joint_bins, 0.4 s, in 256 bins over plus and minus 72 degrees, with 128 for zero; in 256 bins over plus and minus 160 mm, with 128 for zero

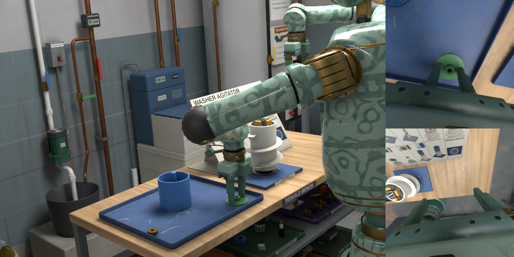R joints 137 63 -119 111 -107 110 -172, 426 -331 317, 0 0 -100, 0 -100 0, 110. L joints 76 39 -101 110 91 -88 -83, 395 152 22, 1 0 -100, -9 -100 0, 39. Torso joints 340. Base. Camera -400 1300 613, 62 -75 -25, -78 -62 -8

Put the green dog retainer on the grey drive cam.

128 128 128 128 128 128 128 255 128 128 128 128 128 128 128 0 128 128 128 128
